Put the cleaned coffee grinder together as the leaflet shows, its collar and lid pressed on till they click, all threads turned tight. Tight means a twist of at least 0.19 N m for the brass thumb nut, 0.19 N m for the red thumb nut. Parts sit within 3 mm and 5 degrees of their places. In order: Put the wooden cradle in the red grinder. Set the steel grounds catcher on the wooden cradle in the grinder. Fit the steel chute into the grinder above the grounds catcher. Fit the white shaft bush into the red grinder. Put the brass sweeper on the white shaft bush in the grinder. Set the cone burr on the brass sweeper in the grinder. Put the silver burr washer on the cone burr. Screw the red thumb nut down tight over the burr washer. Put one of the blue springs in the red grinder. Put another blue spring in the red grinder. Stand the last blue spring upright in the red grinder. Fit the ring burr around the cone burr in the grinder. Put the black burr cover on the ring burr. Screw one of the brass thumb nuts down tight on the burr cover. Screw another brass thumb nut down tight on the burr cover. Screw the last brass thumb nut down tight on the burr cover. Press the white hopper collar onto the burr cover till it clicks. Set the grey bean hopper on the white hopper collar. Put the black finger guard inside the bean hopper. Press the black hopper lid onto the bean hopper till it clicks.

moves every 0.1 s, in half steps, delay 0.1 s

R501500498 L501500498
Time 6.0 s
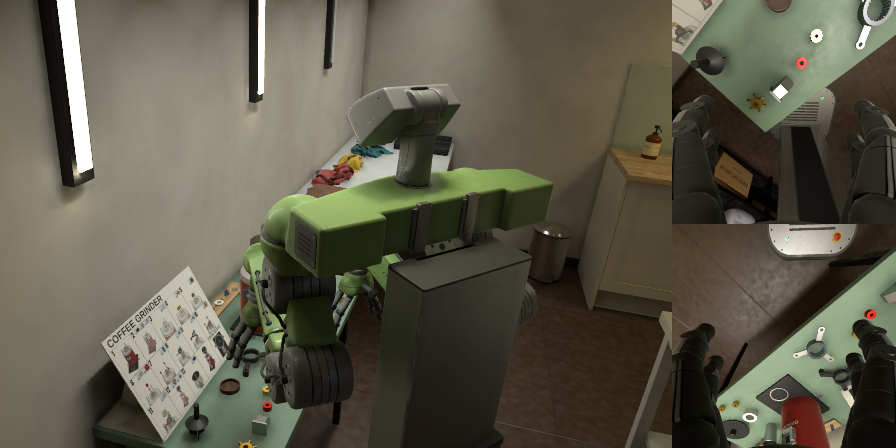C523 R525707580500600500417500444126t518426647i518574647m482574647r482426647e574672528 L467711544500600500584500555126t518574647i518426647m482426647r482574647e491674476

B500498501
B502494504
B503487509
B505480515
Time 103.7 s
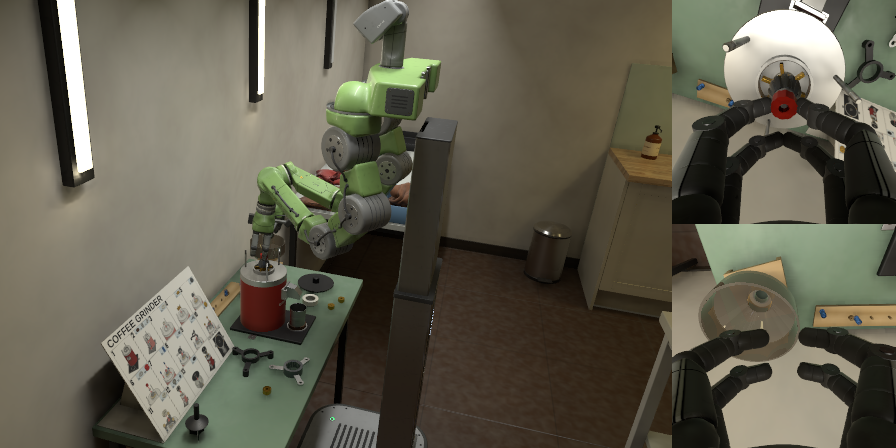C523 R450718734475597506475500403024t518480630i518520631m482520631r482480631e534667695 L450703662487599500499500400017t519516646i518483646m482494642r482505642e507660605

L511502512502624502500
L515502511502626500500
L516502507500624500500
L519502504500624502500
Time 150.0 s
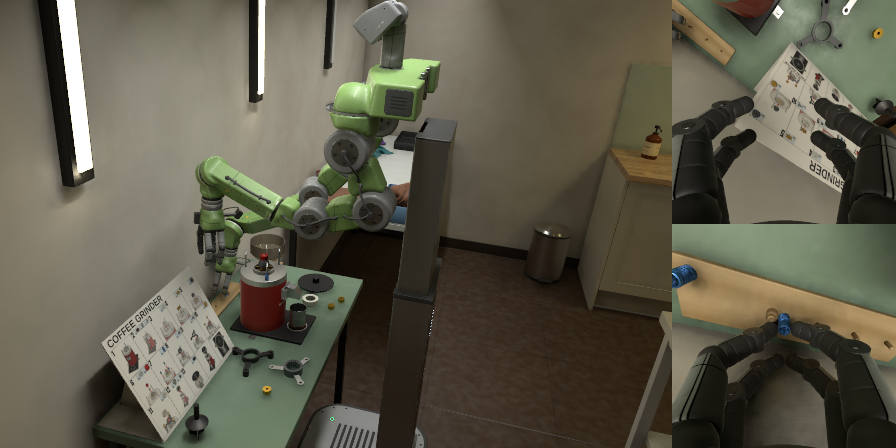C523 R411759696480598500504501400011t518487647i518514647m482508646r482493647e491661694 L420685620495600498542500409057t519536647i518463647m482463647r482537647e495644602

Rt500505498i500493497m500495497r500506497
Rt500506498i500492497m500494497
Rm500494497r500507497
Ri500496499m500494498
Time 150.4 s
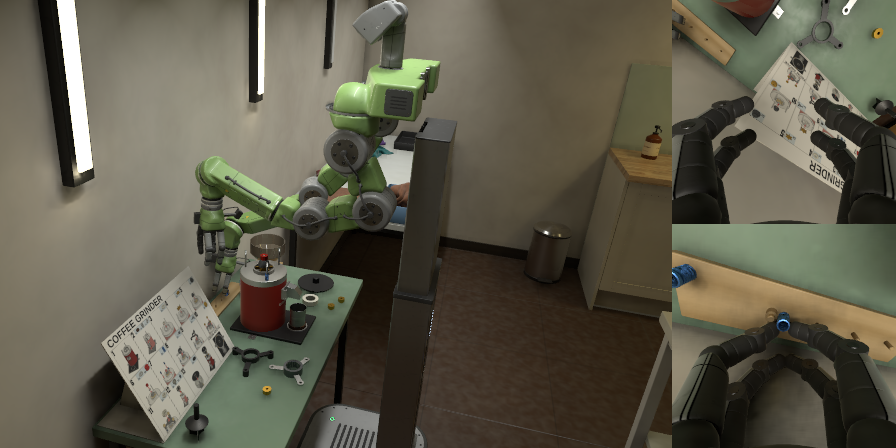C523 R411759696480598500504501400003t518490646i518510645m482507646r482495646e491661694 L420685620495600498542500409057t519536647i518463647m482463647r482537647e495644602

Rt500502499i500497499m500492497r500508497
Rt500501501i500501502m500497500r500501500
Ri500500502
R502494502t500494501i500507502m500507500r500492500
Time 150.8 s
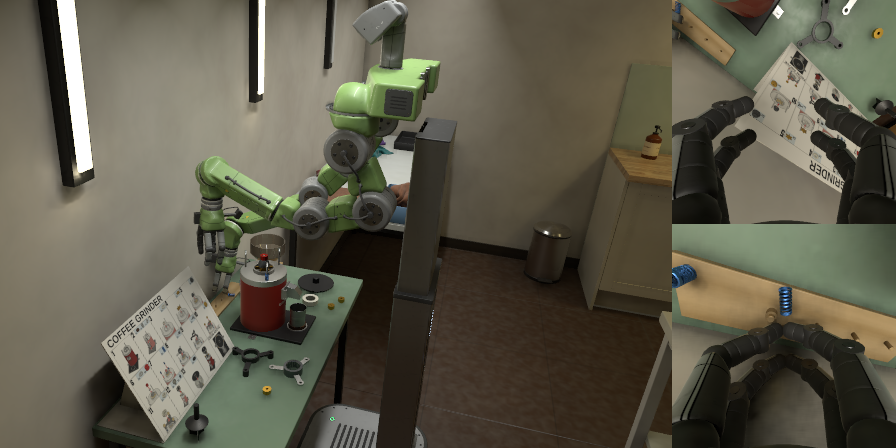C523 R411759696480598500505501400000t518493645i518507645m482507646r482494647e491661694 L420685620495600498542500409057t519536647i518463647m482463647r482537647e495644602

R506484501t500489501i500511501m500511500r500488500
R512474499499502504500m500511500r500488500
R522472499499502506500r500490500
R531476499499504506500r500496500
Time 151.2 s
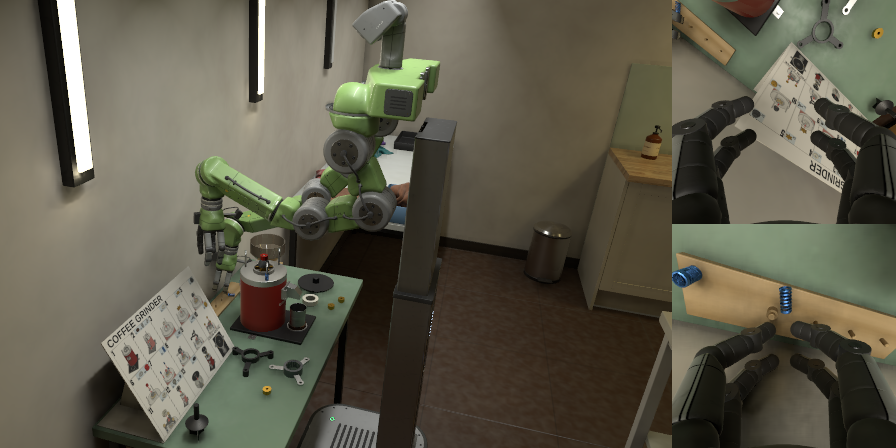C523 R412756696479598500504500400016t518483647i518516647m482515647r482485647e495663694 L420685620495600498542500409057t519536647i518463647m482463647r482537647e495644602

R531480499500504508500r500499500
R524484499499504506500
R514492499r500501500
hold
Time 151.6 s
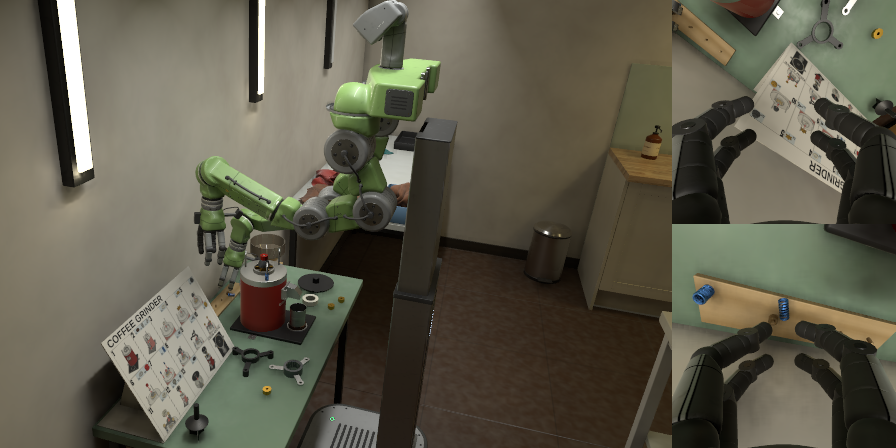C523 R417752696474597500501500400021t518482647i518519647m482518647r482481647e507668693 L420685620495600498542500409057t519536647i518463647m482463647r482537647e495644602

hold
hold
hold
R505498497 B501499500
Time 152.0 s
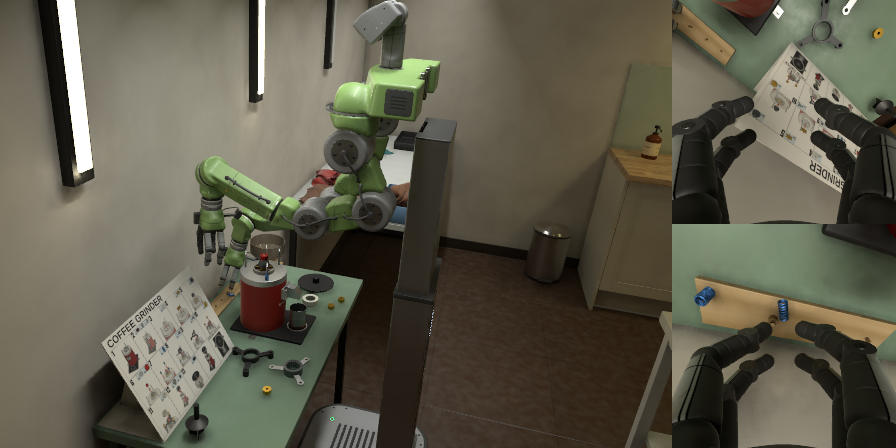C523 R417752696474597500501500400021t518482647i518519647m482518647r482481647e507668693 L420685620495600498542500409057t519536647i518463647m482463647r482537647e495644602

R506498492 B502497500
R505498487 B504494500
R507500484 B505492500
R508500482 B507490500
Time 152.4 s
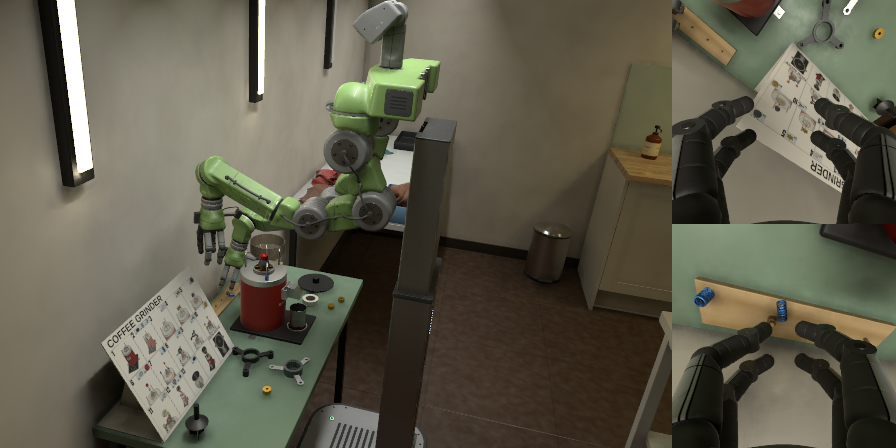C523 R418752695474597500501501400021t518482647i518519647m482518647r482482647e508668694 L420685621495600498542500409057t519536647i518463647m482463647r482537647e494644603

R512500479 B507489500
R512500473 B508488500
R512500471 B508487500
R512496471 B509487500
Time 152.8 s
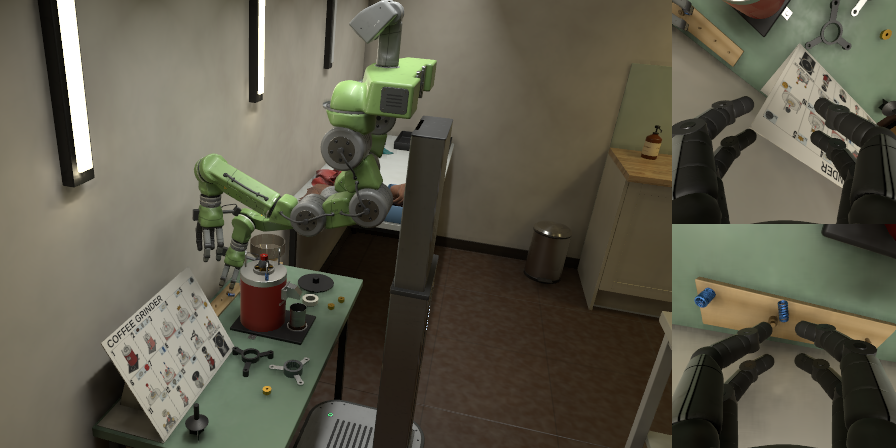C523 R418752696475597500501500400021t518482647i518519647m482518647r482482647e508669697 L418685626495600498542500409057t519536647i518463647m482463647r482537647e493644608

R512498471 B509487500
R512500471 B509487500
R510498473 B508487500
R511498475 B507489500
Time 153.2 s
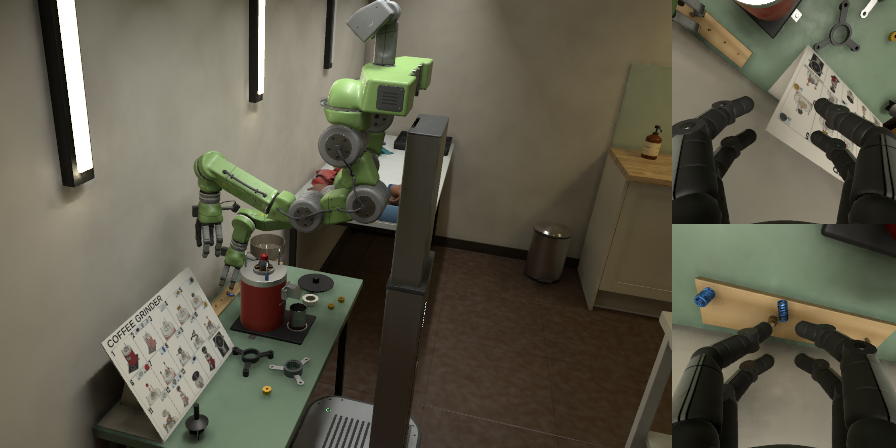C523 R418752696474597500501501400021t518482647i518519647m482518647r482482647e508670702 L416685632495600498542500409057t519536647i518463647m482463647r482537647e490644614

R509498477 B506491500
R510500481 B505492500
R507498486 B504493500
R504498491 B503496500
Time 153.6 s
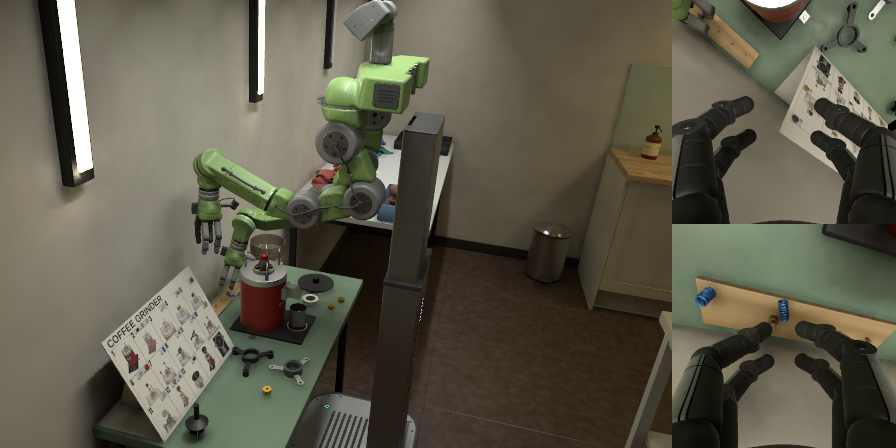C523 R418752696474597500501500400021t518482647i518519647m482518647r482482647e508670705 L414685637495600498542500409057t519536647i518463647m482463647r482537647e489644619

R503498495
hold
hold
hold
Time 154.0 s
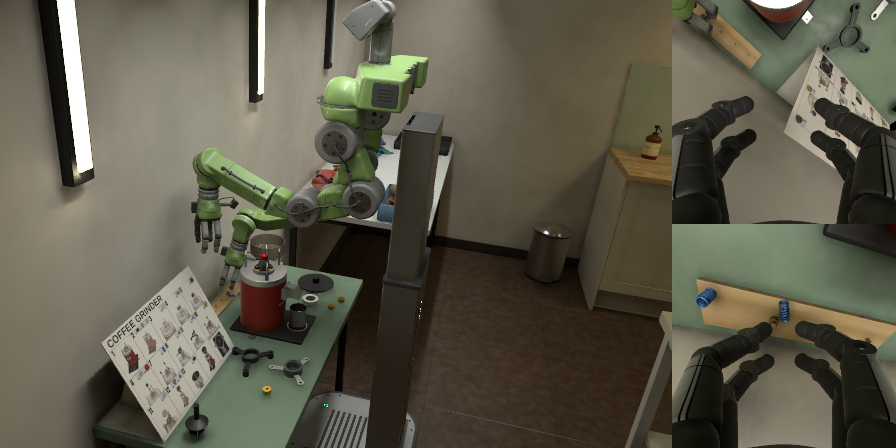C523 R418752696474597500501500400021t518482647i518519647m482518647r482482647e508670706 L414685639495600498542500409057t519536647i518463647m482463647r482537647e488644620

hold
hold
R504502501499500515500
R509506502498498529500
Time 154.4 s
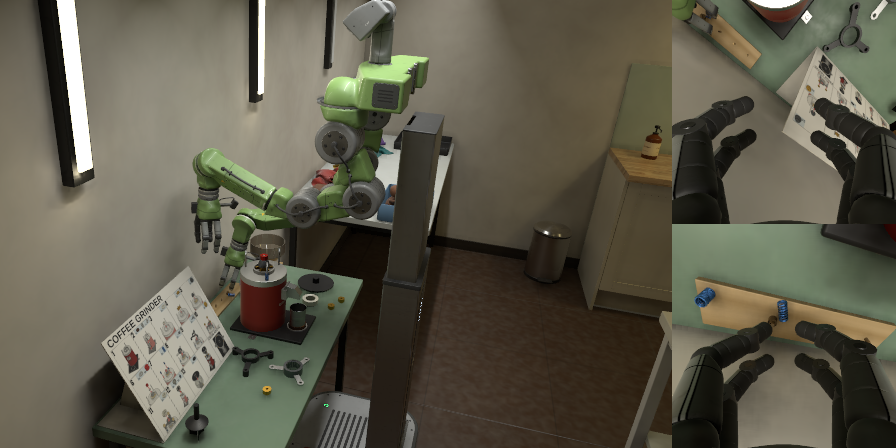C523 R418752696474597500501500400021t518482647i518519647m482518647r482482647e507670706 L414685638495600498542500409057t519536647i518463647m482463647r482537647e488644620

R513510501499498539500
R512508499500498543500
R512508499500498543500
R513510501498498544500
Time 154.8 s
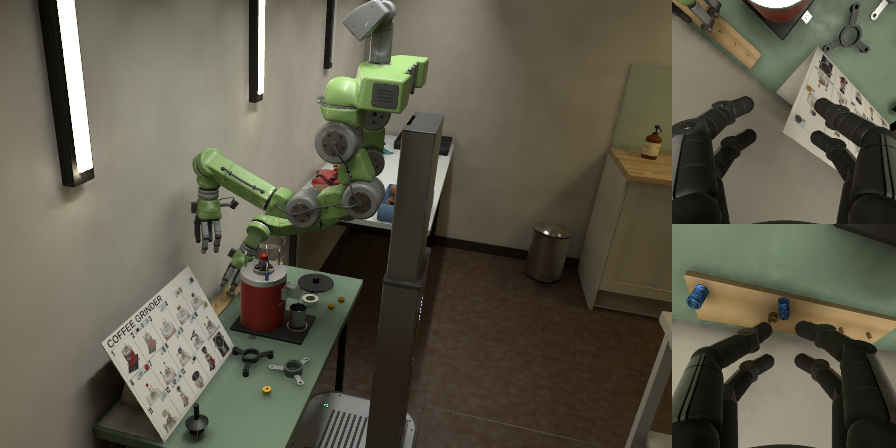C523 R418753696452588499502500400021t518482647i518519647m482518647r482482647e521674708 L414685638495600498542500409057t519536647i518463647m482463647r482537647e488644620

R511510502497498540500
R508508500497498533500
R506504501499500521500
hold
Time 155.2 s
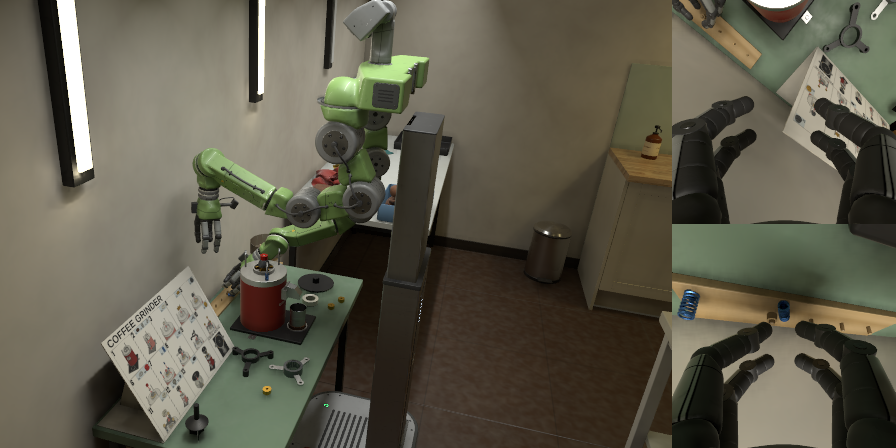C523 R419755696431572497504500400021t518482647i518519647m482518647r482482647e531676710 L414685638495600498542500409057t519536647i518463647m482463647r482537647e488644620

hold
hold
R502504500500498502500
R502512498
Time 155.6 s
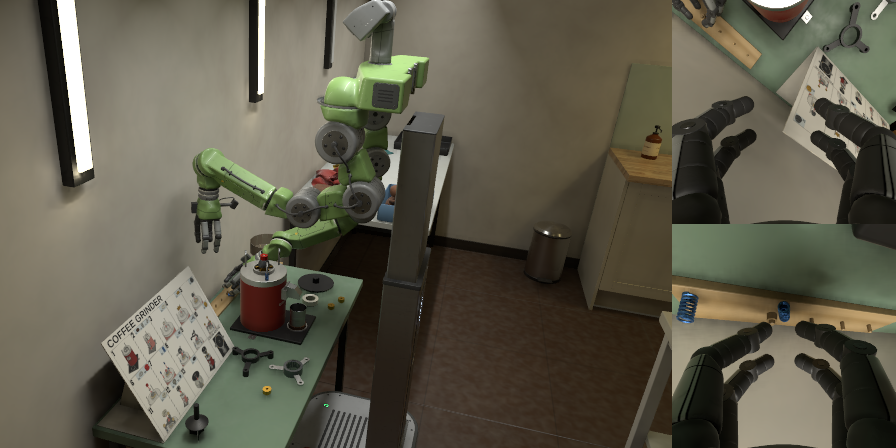C523 R420755696428570497503500400021t518482647i518519647m482518647r482482647e532676710 L414685638495600498542500409057t519536647i518463647m482463647r482537647e488644620

R502516500
R502516500
R502512500
R502508500
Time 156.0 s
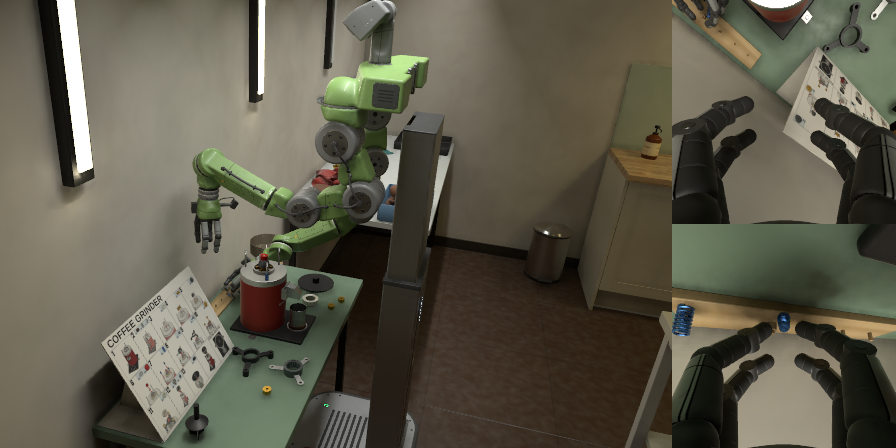C523 R420759696428569497504500400021t518482647i518519647m482518647r482482647e531676710 L414685638495600498542500409057t519536647i518463647m482463647r482537647e488644620

hold
R502500500
Rt500504500i500497500m500497500r500503500
Rt500506500i500494500m500495500r500505500
Rt500506500m500495500r500505500
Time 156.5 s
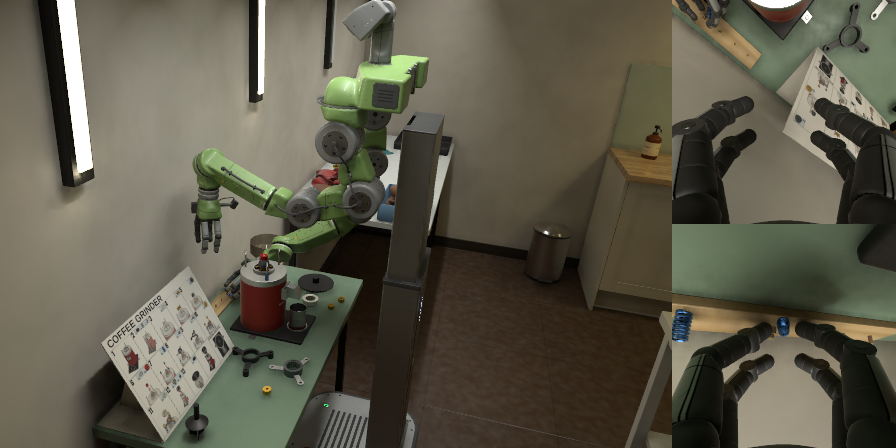C523 R420759696428569497504500400020t518482647i518518647m482518647r482482647e530676709 L414685638495600498542500409057t519536647i518463647m482463647r482537647e488644620

Rt500506500i500494500m500495500r500505500
Rt500502500i500497500m500497500r500503500
Rt500504498i500494498m500494498r500505498
Ri500494497m500496498
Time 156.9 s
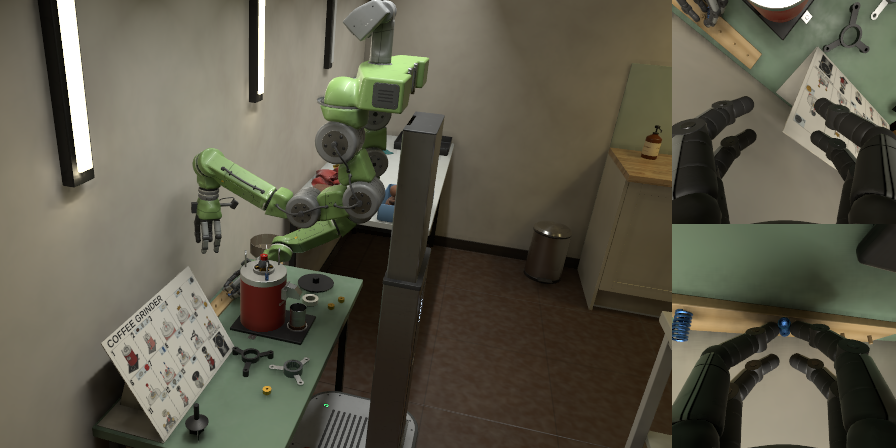C523 R420759696428569497504500400009t518489647i518514647m482512647r482488647e530676709 L414685638495600498542500409057t519536647i518463647m482463647r482537647e488644620

Rt500505498i500492497m500495498r500505498
Ri500493498
hold
hold
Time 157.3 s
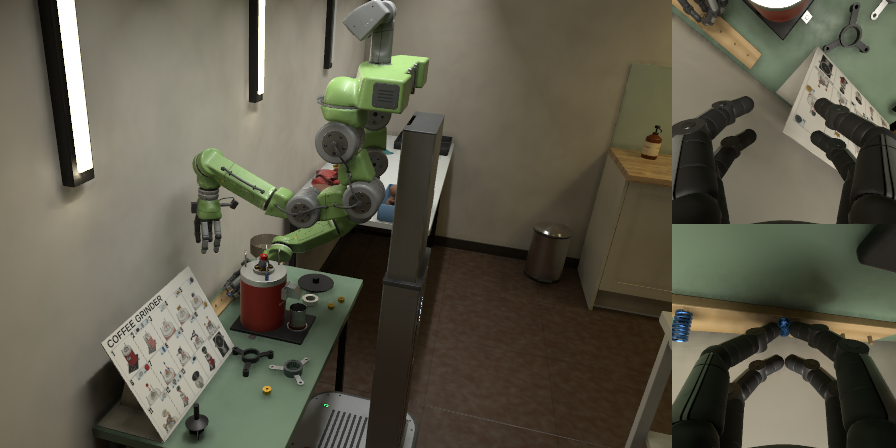C523 R420759696428569497504500400007t518489647i518513647m482508645r482492645e530676709 L414685638495600498542500409057t519536647i518463647m482463647r482537647e488644620

R500498500
R500494500
R500490500
R502490502
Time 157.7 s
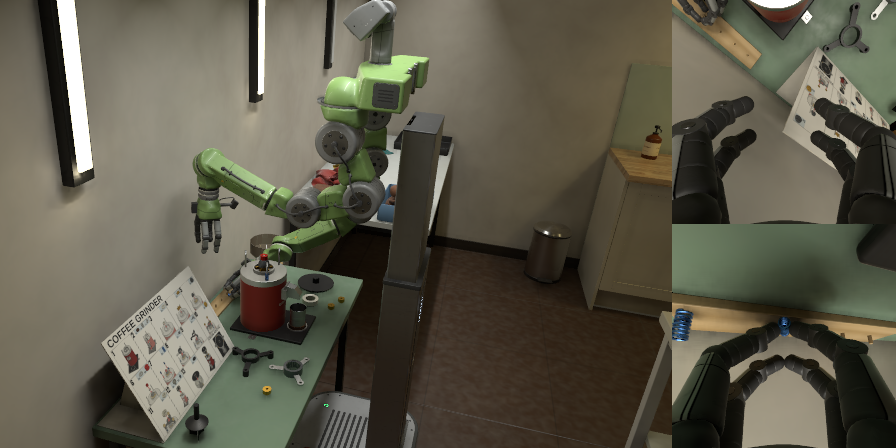C523 R420759696428569497504500400006t518490646i518512647m482507645r482493645e530676710 L414685638495600498542500409057t519536647i518463647m482463647r482537647e488644620

hold
hold
R502498500
hold
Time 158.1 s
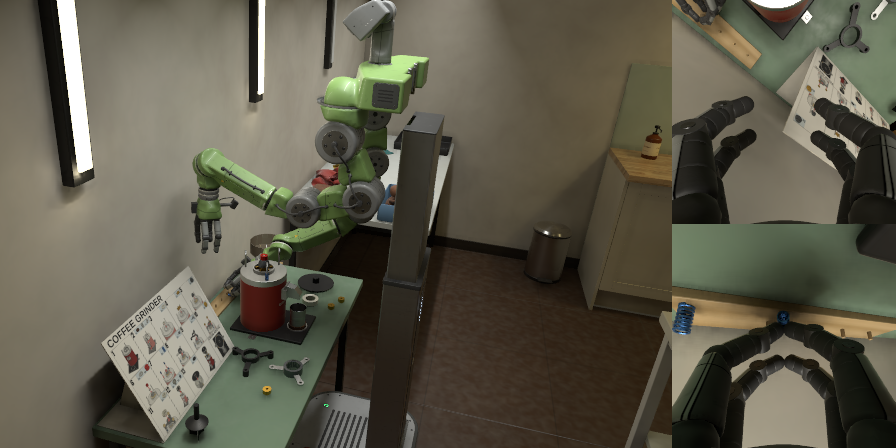C523 R420758696428569497504500400000t518493645i518508646m482507645r482493645e531676710 L414685638495600498542500409057t519536647i518463647m482463647r482537647e488644620

R502494500 L502498498500502500500
R500474502502502498500i500499500 L499498480500512500500
R502456508501506494500t500496501i500504501m500504501r500496501 L497498460500522500500
R504458528499522480500t500491501i500509501m500509501r500491501 L493500442500532500500
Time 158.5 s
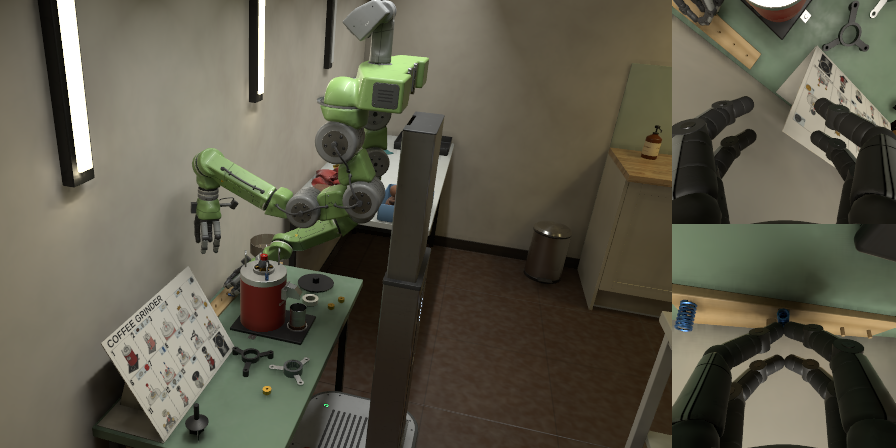C523 R420756696428570498504500400000t518493645i518507645m482507645r482493645e532676710 L413685637495600498539500408057t519536647i518463647m482463647r482537647e488643620

R505474550498538464500t500491501i500509501 L493500432500540500500e496506484
R504484571492554448500t500494500m500507501r500493501e470492495 L492500438500536500500e497504486
R504490581487560442500t500497500e411490496 L494500454498526500500
R503494575484554448500e404484502 L497500476498514500500
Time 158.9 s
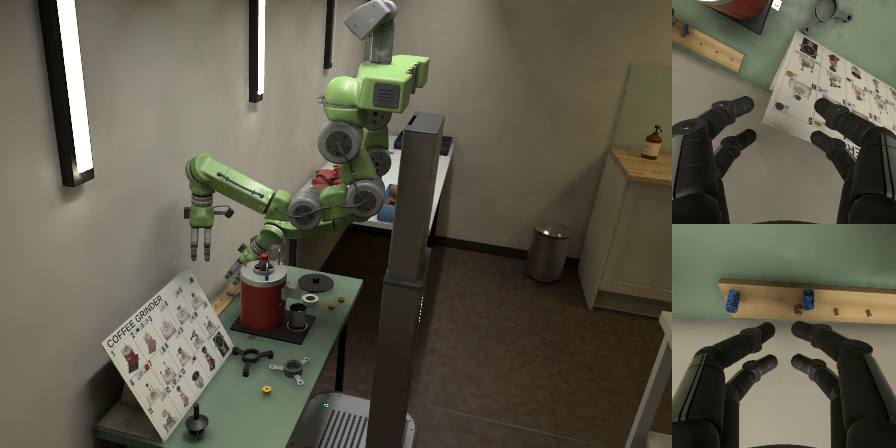C523 R422750706447584510480499402016t518484646i518516647m482516646r482484646e528675709 L412685624495600500515501401057t519536647i518463647m482463647r482537647e488643617

R501494559487542460500i500501500
R506500536491524478500
R503496514498510490500
R505498503
